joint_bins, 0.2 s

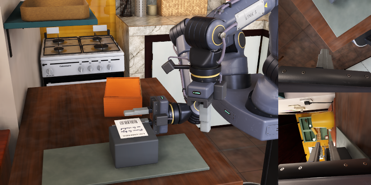R joints -37 87 21 69 35 -83 39, 594 225 82, 100 0 1, 1 0 -100, 22. L joints 13 24 -18 72 -13 78 -67, 453 476 163, -7 2 -100, -65 -76 3, 0. Torso joints 488. Base. Camera 763 1157 540, -20 -91 -37, -98 22 -1

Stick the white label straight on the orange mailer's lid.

124 134 131 115 131 132 122 0 128 128 128 128 128 128 128 1 128 128 128 128
